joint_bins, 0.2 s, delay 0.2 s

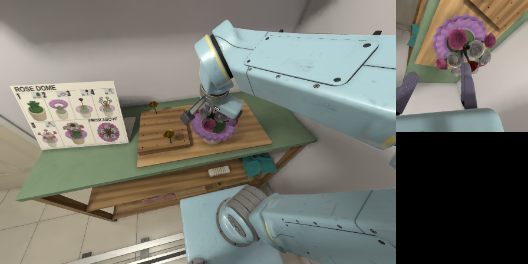R joints -25 -23 -2 123 -33 72 51, 322 66 1088, 37 -4 -93, 64 73 22, 72. Torso joints 387. Camera 15 168 1369, 62 -13 -77, -21 -98 0

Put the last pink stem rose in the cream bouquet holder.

done
